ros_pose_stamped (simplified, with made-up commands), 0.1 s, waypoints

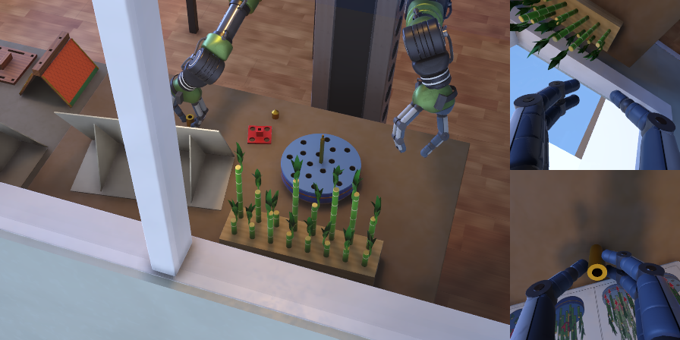R 399 -328 59, 0 0 -100, 1 100 0, 17, tips 0 -17 146, 12 17 147, -12 18 147. L 562 324 380, 55 -12 -83, -34 87 -35, 40, tips 0 29 145, 12 -28 147, -12 -28 147. Base. Camera 1700 464 1602, -59 -27 -76, -39 92 -2
right_pose: {position: {x: 0.3994, y: -0.3284, z: 0.0593}, orientation: {x: 0.003, y: 1.000, z: 0.001, w: 0.002}}
right_gripper: {position: 0.0175}
right_thumb: {thumb_x: 0.0000, thumb_y: -0.0171, thumb_z: 0.1457}
right_index: {index_x: 0.0115, index_y: 0.0174, index_z: 0.1469}
right_middle: {middle_x: -0.0115, middle_y: 0.0176, middle_z: 0.1470}
left_pose: {position: {x: 0.5617, y: 0.3242, z: 0.3803}, orientation: {x: -0.220, y: 0.931, z: -0.125, w: 0.265}}
left_gripper: {position: 0.0396}
left_thumb: {thumb_x: 0.0000, thumb_y: 0.0287, thumb_z: 0.1455}
left_index: {index_x: 0.0115, index_y: -0.0280, index_z: 0.1466}
left_middle: {middle_x: -0.0115, middle_y: -0.0280, middle_z: 0.1466}
base: {forward: 0.0000, left: 0.0000, turn_left: 0.000}

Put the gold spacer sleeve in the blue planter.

right_pose: {position: {x: 0.3992, y: -0.3278, z: 0.0603}, orientation: {x: 0.006, y: 1.000, z: 0.006, w: 0.003}}
right_gripper: {position: 0.0000}
right_thumb: {thumb_x: 0.0000, thumb_y: -0.0153, thumb_z: 0.1456}
right_index: {index_x: 0.0115, index_y: 0.0154, index_z: 0.1468}
right_middle: {middle_x: -0.0115, middle_y: 0.0159, middle_z: 0.1469}
left_pose: {position: {x: 0.5615, y: 0.3244, z: 0.3810}, orientation: {x: -0.220, y: 0.931, z: -0.125, w: 0.265}}
left_thumb: {thumb_x: 0.0000, thumb_y: 0.0290, thumb_z: 0.1455}
left_index: {index_x: 0.0115, index_y: -0.0272, index_z: 0.1461}
left_middle: {middle_x: -0.0115, middle_y: -0.0272, middle_z: 0.1461}
base: {forward: 0.0002, left: 0.0001, turn_left: 0.000}
